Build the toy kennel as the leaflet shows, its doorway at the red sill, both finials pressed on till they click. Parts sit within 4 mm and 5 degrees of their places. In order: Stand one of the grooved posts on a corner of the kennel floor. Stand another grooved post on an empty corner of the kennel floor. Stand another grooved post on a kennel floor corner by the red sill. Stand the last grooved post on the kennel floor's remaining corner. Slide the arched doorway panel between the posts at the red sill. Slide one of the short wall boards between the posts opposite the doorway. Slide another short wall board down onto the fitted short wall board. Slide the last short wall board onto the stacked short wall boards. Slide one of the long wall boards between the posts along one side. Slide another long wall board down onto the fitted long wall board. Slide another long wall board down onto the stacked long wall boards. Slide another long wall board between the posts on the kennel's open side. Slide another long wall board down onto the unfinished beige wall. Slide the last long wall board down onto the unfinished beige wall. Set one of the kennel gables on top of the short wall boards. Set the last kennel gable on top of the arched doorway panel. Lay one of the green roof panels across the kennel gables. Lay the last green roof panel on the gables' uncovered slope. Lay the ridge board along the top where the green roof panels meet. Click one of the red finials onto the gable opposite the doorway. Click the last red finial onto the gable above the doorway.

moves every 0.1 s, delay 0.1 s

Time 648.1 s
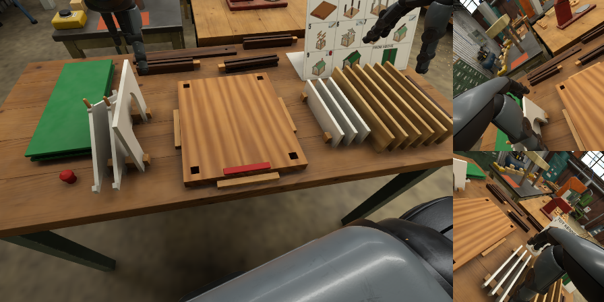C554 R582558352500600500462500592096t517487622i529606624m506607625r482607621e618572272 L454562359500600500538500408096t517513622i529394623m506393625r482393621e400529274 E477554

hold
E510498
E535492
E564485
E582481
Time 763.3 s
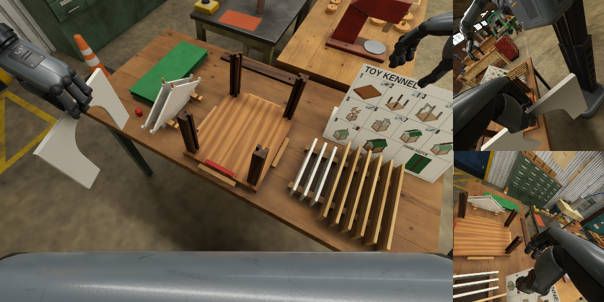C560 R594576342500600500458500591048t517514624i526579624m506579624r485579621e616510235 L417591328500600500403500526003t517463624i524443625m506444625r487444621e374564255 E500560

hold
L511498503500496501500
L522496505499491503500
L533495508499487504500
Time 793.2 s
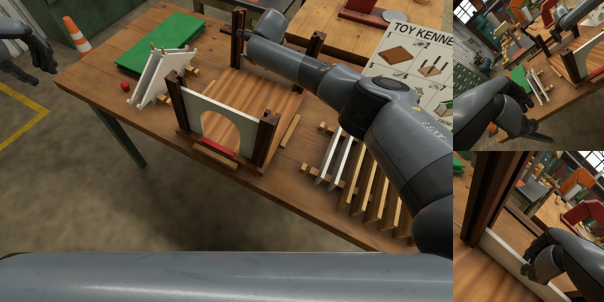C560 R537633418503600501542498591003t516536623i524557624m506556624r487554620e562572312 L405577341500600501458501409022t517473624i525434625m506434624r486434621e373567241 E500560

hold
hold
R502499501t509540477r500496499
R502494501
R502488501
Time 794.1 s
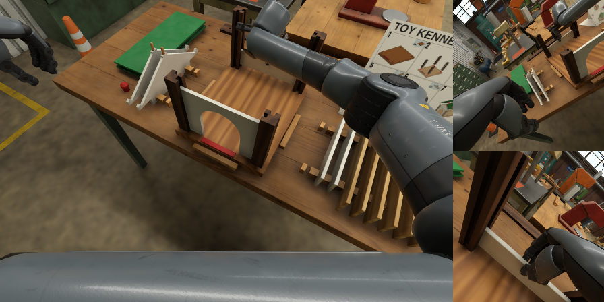C560 R537627417503600501542498591003t516536623i524557624m506556624r487555621e565570312 L405577340500600500458500409022t517473624i525434625m506434624r486434621e373567240 E500560

R500486500t509540478i498475487m500486492r500495498
R500486500
R500485500
R500485500
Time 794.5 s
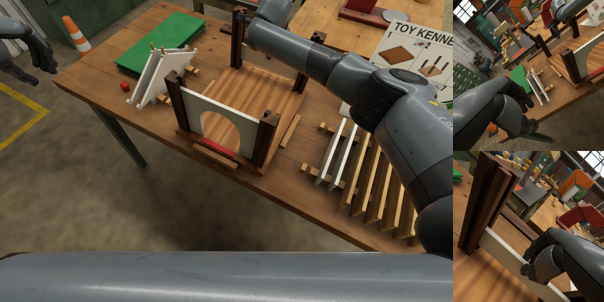C560 R537621417503600501542498591004t516536623i524557624m506556624r487554621e566568312 L405577340500600500458500409022t517473624i525434625m506434624r486434621e373567240 E500560

R500486500
R500487499
R499486499e505492501
R500486500
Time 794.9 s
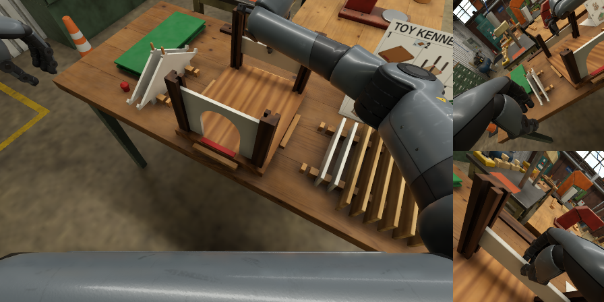C560 R537615417503600501543498590003t516536623i524557624m506556624r487554621e568565313 L405577340500600500458500409022t517473624i525434625m506434624r486434621e373567240 E500560

R500486500
R500486500
R500486500
R500486499
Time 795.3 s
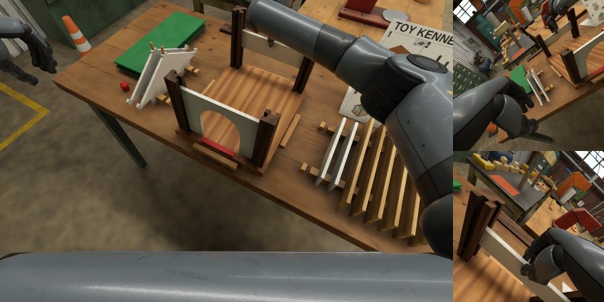C560 R537609417503600501543498590004t516536623i524557624m506556624r487554621e568562313 L405577340500600500458500409022t517473624i525434625m506434624r486434621e373567240 E500560

R500486499
R500486500
R500486500
R500486500
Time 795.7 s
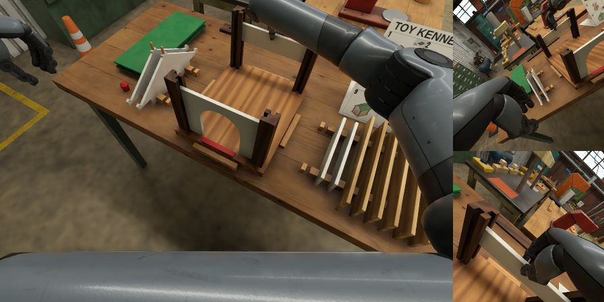C560 R537603417503600501543498590004t516536623i524557624m506556624r487554621e569560314 L405577340500600500458500409022t517473624i525434625m506434624r486434621e373567240 E500560

R499486500
R499486499
R500486499
R500486500
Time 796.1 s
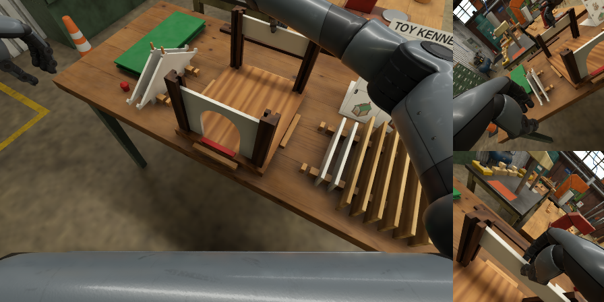C560 R537597417503600501543498590004t516536623i524557624m506556624r487554621e569558314 L405577340500600500458500409022t517473624i525434625m506434624r486434621e373567240 E500560

R500486500
R500486499
R500486499
R500486500
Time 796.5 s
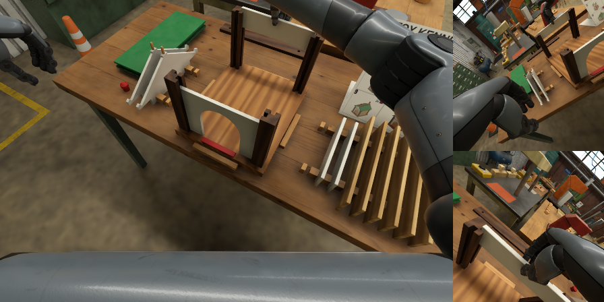C560 R537591417503600501543498590004t517536623i524557624m506556624r487554621e569556314 L405577340500600500458500409022t517473624i525434625m506434624r486434621e373567240 E500560

R500486500
R500486500e501491500
R500486500e501491499
R500486500e500493499
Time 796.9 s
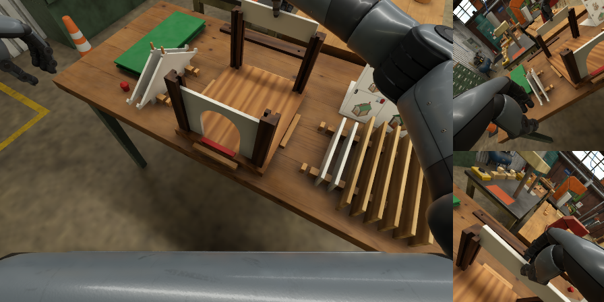C560 R537585417503600501543498590004t517536623i524557624m506556624r487554621e569552315 L405577340500600500458500409022t517473624i525434625m506434624r486434621e373566240 E500560

R499486499501500500500e500493501
R500489499501500499500
R499490499502500499500
R499495498503500498500
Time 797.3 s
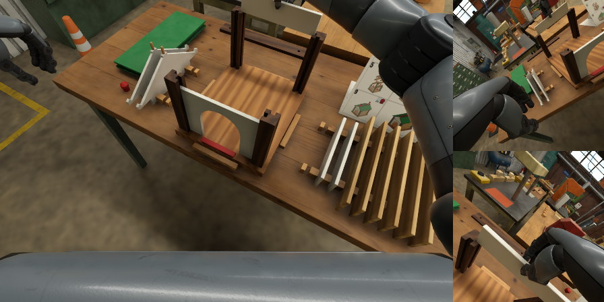C560 R537580417504600502543496590003t517536623i524557624m506556624r487554621e569550315 L405577340500600500458500409022t517473624i525434625m506434624r486434621e373567240 E500560

R499496497504500497500
R500498497504500496500
R500498498504500496500
R499498498504500497500
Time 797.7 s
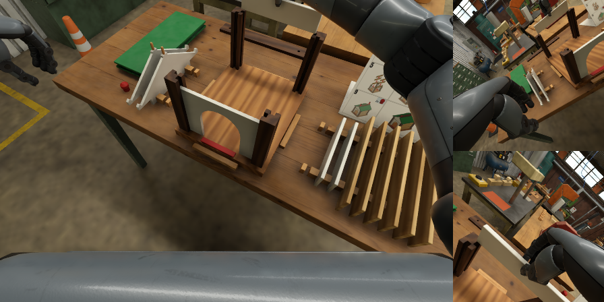C560 R537579416508599508542489590003t517536623i524557624m506555624r487554621e572551314 L405577340500600500458500409022t517473624i525434625m506434624r486434621e373567240 E500560

R499498498504500497500
R499499497504500497500
R499498498505500497500
R499498498505500497500
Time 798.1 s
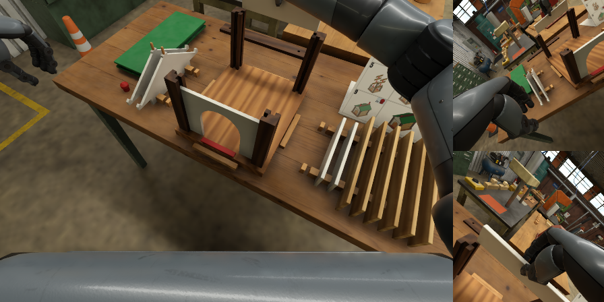C560 R536578416513598514542482589003t517536623i524557624m506555624r487554621e574552314 L405577340500600500458500409022t517473624i525434625m506434624r486434621e373567240 E500560

R499498497504500496500
R499498497504500496500
R499498498504500497500
R500499498504500497500
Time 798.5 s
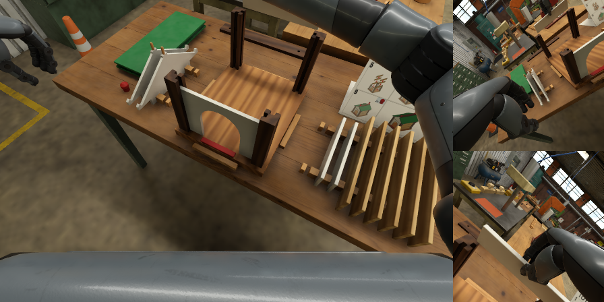C560 R536577415518596521540473588003t517536623i524557624m506555624r487554621e575553313 L405577340500600500458500409022t517473624i525434625m506434624r486434621e373567240 E500560

R500498498503500497500
R500499499502501498500
Rt507540478r500495498
R500500500500500500500
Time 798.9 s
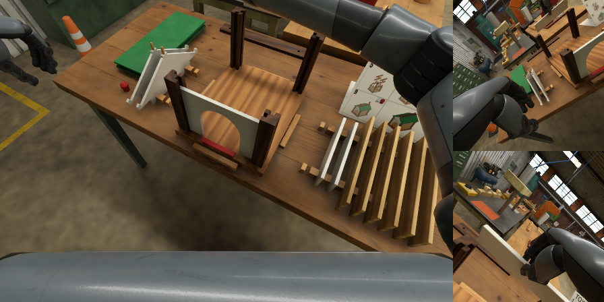C560 R536577415522594525540468586003t517536623i524557624m506555624r487554621e575553313 L404577340500600500458500409022t517473624i525434625m506434624r486434621e373567240 E500560

hold
R500499499
hold
hold
R499501499499499499500
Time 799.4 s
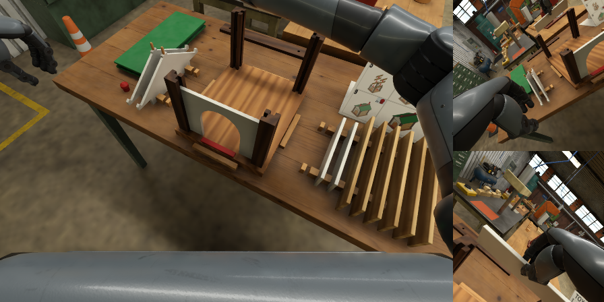C560 R536577415521595525540469586004t516536623i524557624m506556624r487554621e576553313 L405577340500600500458500409022t517473624i525434625m506434624r486434621e373567240 E500560

R498502498499498498500
R498502498499498498500
R498503498499499498500
R498504499499500499500
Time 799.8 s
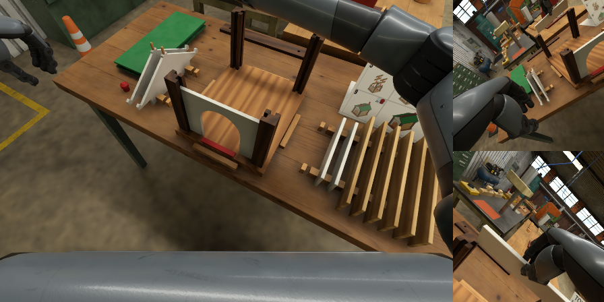C560 R535578414524594523537469588004t516536623i524557624m506556624r487554621e575553313 L405577340500600500458500409022t517473624i525434625m506434624r486434621e373567240 E500560

R499504500499499499500
R499503500
R499503499500498500500
R498503498501498501500
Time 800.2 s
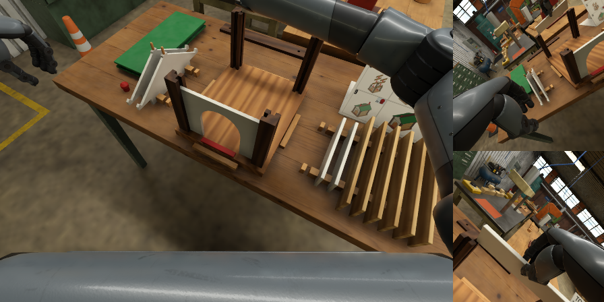C560 R534580414524594523535469589003t516536623i524557624m506556624r487554621e575554313 L405577340500600500458500409022t517473624i525434625m506434624r486434621e373567240 E500560

R499503499501498502500
R500503500501499503500
R501503501501500503500
R500502500502500502500
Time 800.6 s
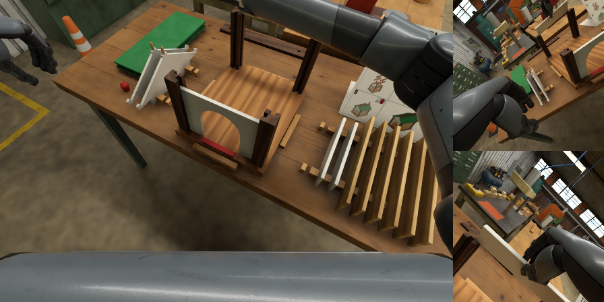C560 R534581414520595525535469589004t516536623i524557624m506556624r487554621e577556312 L405577340500600500458500409022t517473624i525434625m506434624r486434621e373567240 E500560

R500501499501501502500
R500500498500502501500
R499500498500502501500
R499500498500502501500
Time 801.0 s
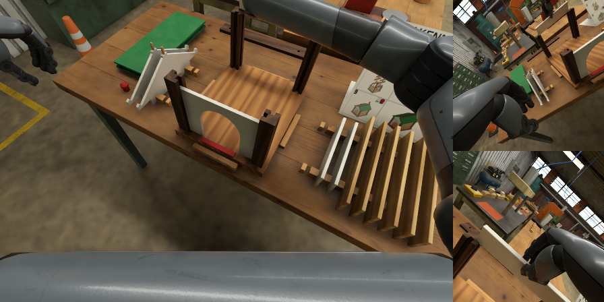C560 R534582413519595525537469587004t516536623i524557624m506556624r487554621e577556312 L405577340500600500458500409022t517473624i525434625m506434624r486434621e373567240 E500560

R501501501496501502500
R504501505490500505500
R506501508488500507500
R506503508488500507500
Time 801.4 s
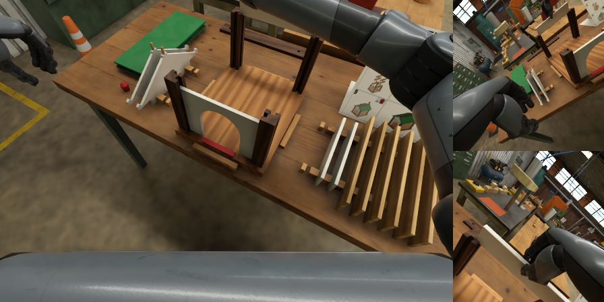C560 R535582415513598514540482590003t516536623i524557624m506556624r487554621e574555313 L405577340500600500458500409022t517473624i525434625m506434624r486434621e373567240 E500560

R504504506490500506500
hold
hold
hold
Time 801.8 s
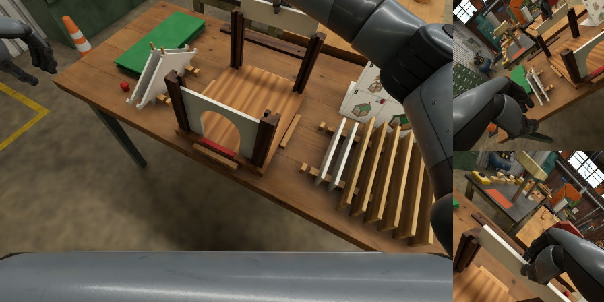C560 R536583416507600505541492591003t516536623i524557624m506556624r487554621e571553314 L405577340500600500458500409022t517473624i525434625m506434624r486434621e373567240 E500560

hold
hold
R501501501498500501500
R502503501497500503500
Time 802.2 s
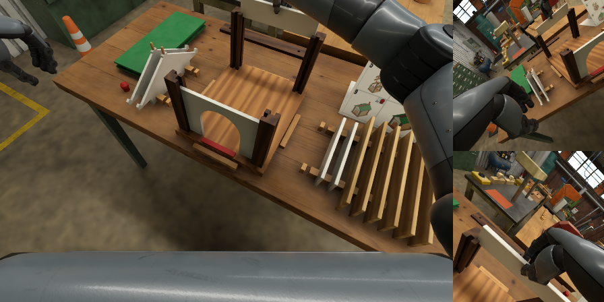C560 R536584416507600504541493591003t516536623i524557624m506556624r487554621e571553314 L405577340500600500458500409022t517473624i525434625m506434624r486434621e373567240 E500560

R502506501497500503500
R502510501497500502500
R501518501e499503500
R500527500499500501500
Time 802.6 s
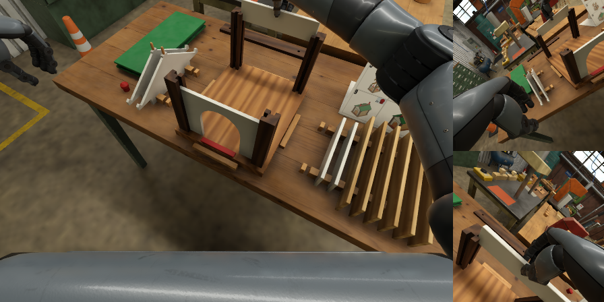C560 R537589417504600500541498591003t516536623i524557624m506556624r487554621e570554314 L404577340500600500458500409022t517473624i525434625m506434624r486434621e373567240 E500560

R500534500
R500537500
R500537500t509539479i498474486m500487493
R500537500
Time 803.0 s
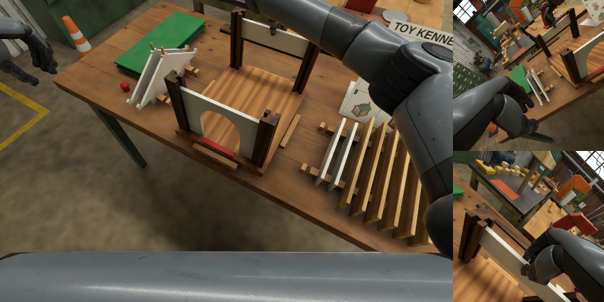C560 R537604416503600500541499591004t516536623i524557624m506556624r487554621e569561313 L405577340500600500458500409022t517473624i525434625m506434624r486434621e373567240 E500560

R500537499
R501538499
R500537500e495512498
R500535500
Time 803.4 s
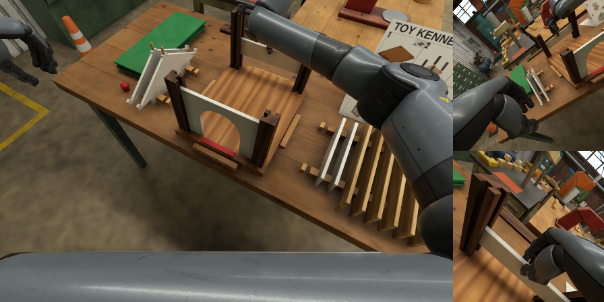C560 R537620416503600500540499591004t517536623i524557624m506555624r487554621e567567312 L405577340500600500458500409022t517473624i525434625m506434624r486434621e373567240 E500560

R500530500
R500525499
R500517500
R500511500
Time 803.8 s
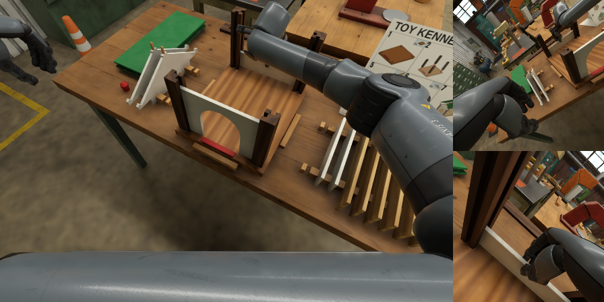C560 R537631416503600500540499591004t517536623i524557624m506556624r487554621e564571311 L405577340500600500458500409022t517473624i525434625m506434624r486434621e373567240 E500560

R500506499
hold
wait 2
Rt504522492i499486494m500493497r500497499
Rt500501500i500499500m500499500r500499500
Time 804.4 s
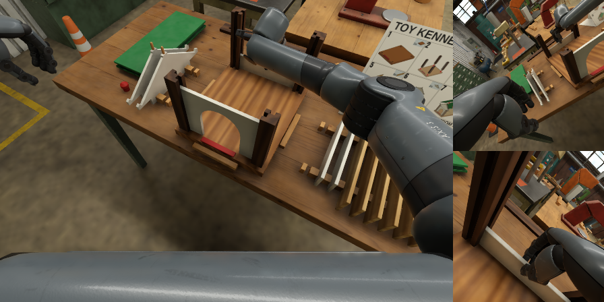C560 R537632416503600500540499591004t516536624i524557624m506556624r487554621e564572311 L405577340500600500458500409022t517473624i525434625m506434624r486434621e373567240 E500560

Rt500499500i500501500m500501500r500501500
Rt500499500i500502500m500502500r500502500
Rt500499499i500502499m500502499r500503500
Rt500498500i500502500m500503500r500503500
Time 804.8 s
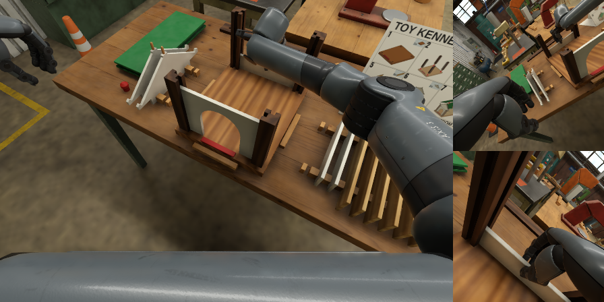C560 R537633416503600500541499591009t516533624i525559624m506558624r487556621e564572311 L405577340500600500458500409022t517473624i525434625m506434624r486434621e373567240 E500560

Rt501492499i501509500m500508500r499510500
Rt501494500
Ri500504500
hold
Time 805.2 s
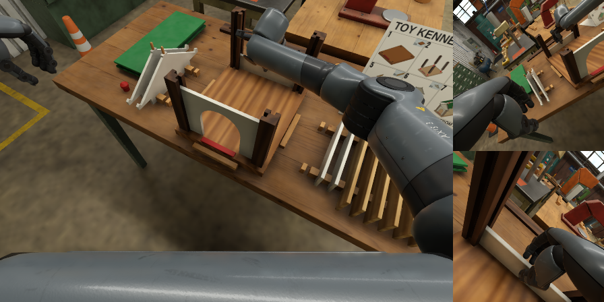C560 R537633416503600500541499591023t517527624i525567624m506565624r486566621e564572311 L405577340500600500458500409022t517473624i525434625m506434624r486434621e373567240 E500560

hold
Rt500501500
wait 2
R500487500t500502500r500499500
R500474499500499500500t500509498i500496499m500497499
R504461493500494500500t500502500i500499500m500499500
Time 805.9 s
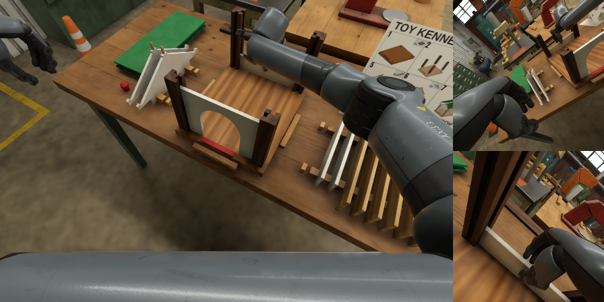C560 R537629416503600500540499591021t517529624i525566624m506566624r486566621e566570311 L405577340500600500458500409022t517473624i525434625m506434624r486434621e373567240 E500560

R507455486500489500500t501509498i500496499m500497499e541484495
R511451482500487500500t500496501i500500501m500500501
R511450480499485500500
R511449479499484500500
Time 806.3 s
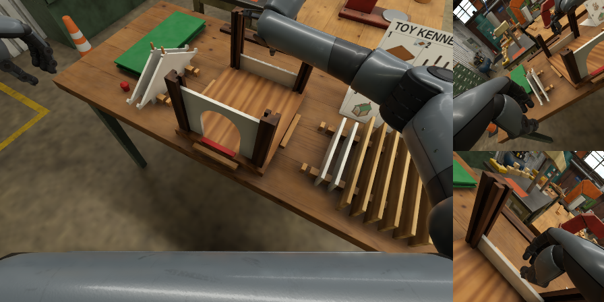C560 R540610411503600501526498597014t517533623i525564624m506564624r486565621e583564308 L404577340500600500458500409022t517473624i525434625m506434624r486434621e373567240 E500560

R510449479499484501500
R511451478499484501500e530478487
R513454475499484500500
R518463467499483500500
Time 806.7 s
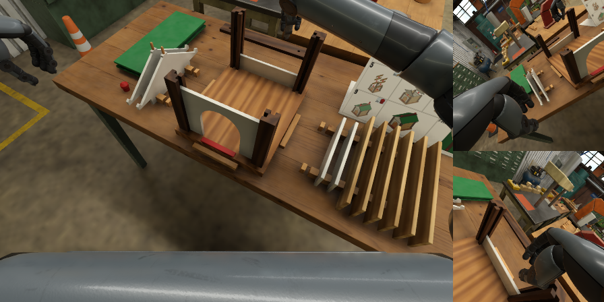C560 R544589401503600501503499600019t517529624i525564625m506564625r486565621e597555302 L405577340500600500458500409022t517473624i525434625m506434624r486434621e373567240 E500560

R522475459499482500500
R525486454499483501500
R526495451499484501500
R526499450498484500500
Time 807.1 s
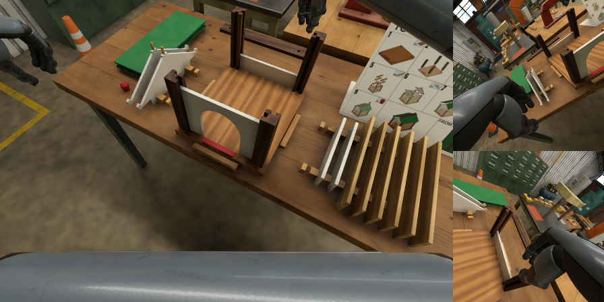C560 R554580384502600501478499598019t517529624i525564625m506564625r486565621e614551286 L404577340500600500458500409022t517473624i525434625m506434624r486434621e373567240 E500560

R525500451498484500500e530478448
R525502451499484501500e525469443
R525506452499484501500
R523516455499483500500
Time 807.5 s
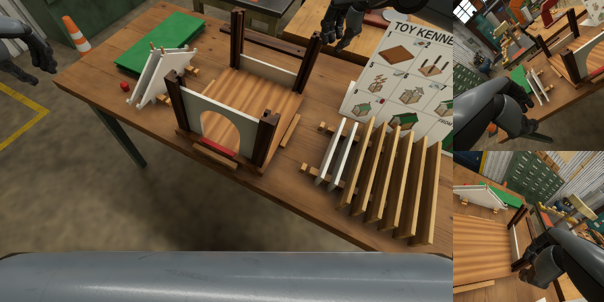C560 R565580363502600501456499590019t517529624i525564625m506564625r486565621e624539262 L405577340500600500458500409022t517473624i525434625m506434624r486434621e373567240 E500560

R521528460499483500500
R517539469498483501500
R513546476498484501500
R511550480499485501500
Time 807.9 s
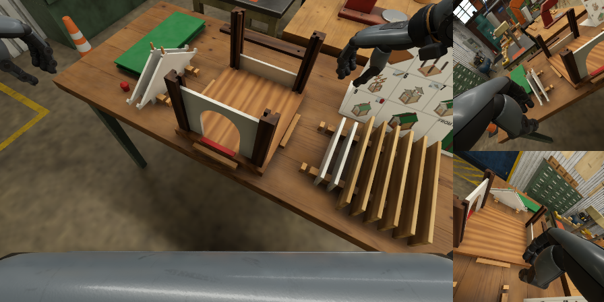C560 R573593348501600501434500576019t517529624i525564625m506564625r486565621e625529250 L405577341500600500458501409022t517473624i525434625m506434624r486434621e373567241 E500560

R511550480500485500500
R511549480500485500500
R510548481500486500500
R508545485500489500500
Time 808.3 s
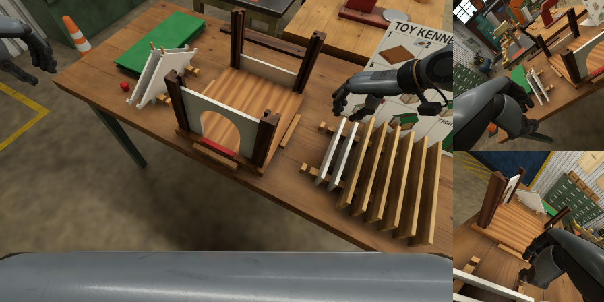C560 R577614339501600500419500559019t517529624i525564625m506564625r486565621e625533249 L405577340500600500458500409022t517473624i525434625m506434624r486434621e373567240 E500560

R506540490499492500500
R503533494499495500500
R502526497
R501514499
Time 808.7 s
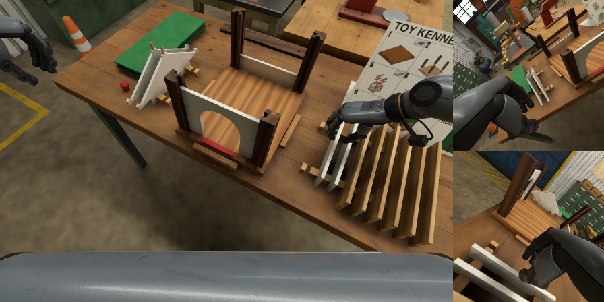C560 R579631334500600499414501550019t517529624i525564625m506564625r486565621e627541251 L404577340500600500458500409022t517473624i525434625m506434624r486434621e373567240 E500560

R500504500
hold
hold
R501507500
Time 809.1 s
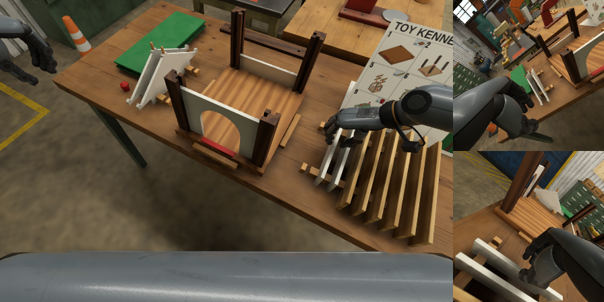C560 R580633334501600500414501550019t517529624i525564625m506564625r486565621e627542251 L405577340500600500458500409022t517473624i525434625m506434624r486434621e373567240 E500560

R501514501
R501517501500499500500
R501515501
R500512500
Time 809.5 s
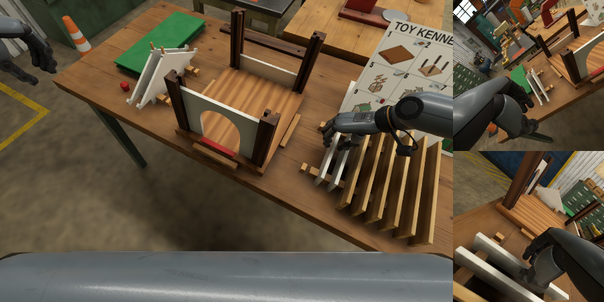C560 R580640335501600499413501550019t517529624i525564625m506564625r486565621e627547253 L404577340500600500458500409022t517473624i525434625m506434624r486434621e373567240 E500560

R500509499
R499505499
hold
hold
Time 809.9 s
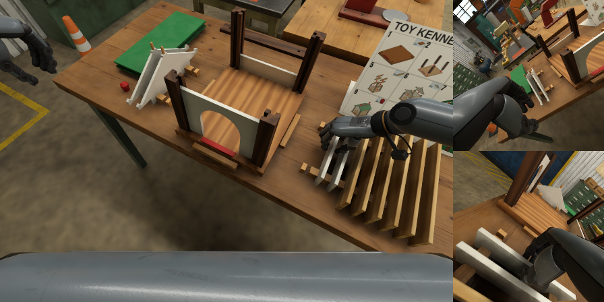C560 R580642335501600499413501550019t517529624i525564625m506564625r486565621e627549253 L405577340500600500458500409022t517473624i525434625m506434624r486434621e373567240 E500560

hold
Rt500505500i499494500m500494500r500495500
hold
Rt500505500i499494500m500494500r500495500
Rt500505500i499494500m500494500r500495500
Rt499500500i499493500m500494500r500495500
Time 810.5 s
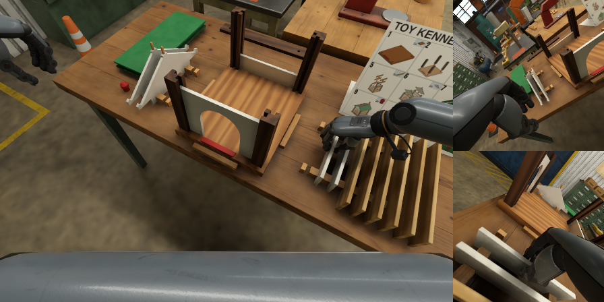C560 R580642335501600500413501550008t517533624i524558625m506558625r486560621e627549253 L405577340500600500458500409022t517473624i525434625m506434624r486434621e373567240 E500560

Rt500508497i500495498m500497498r501493500
Rt503526490i499487494m500494496r501493500
Rt506540479i498480489m500491494r501492498
Rt507543476i498477488m500489494r501491496
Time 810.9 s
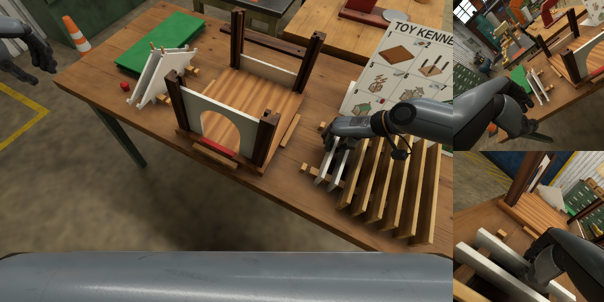C560 R580642335501600500413501550005t517534624i524555625m506556625r487555622e627549253 L405577340500600500458500409022t517473624i525434625m506434624r486434621e373567240 E500560

Ri498476488m500488494r501490495
hold
hold
hold
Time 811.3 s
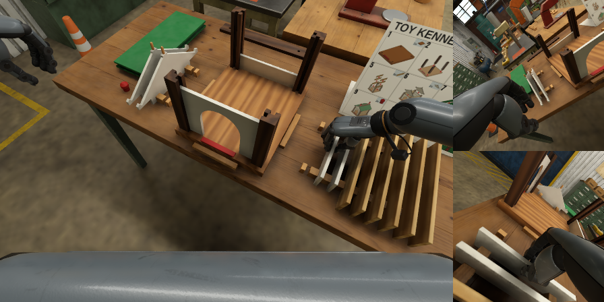C560 R580642335501600500413501549004t516535623i524555625m506556625r487555622e627549253 L405577340500600500458500409022t517473624i525434625m506434624r486434621e373567240 E500560

hold
R501494500
R500484500
R500471502501502500500
R499461505501504500500
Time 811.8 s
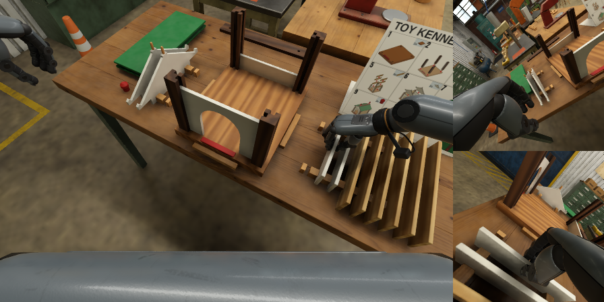C560 R580638335501600500413501549004t516535623i524555625m506556625r487555622e627544252 L404577340500600500458500409022t517473624i525434625m506434624r486434621e373567240 E500560

R497455513501508500500
R494454523502513500500
R493454530504516500500
R492454532504517501500i498474486r501492496
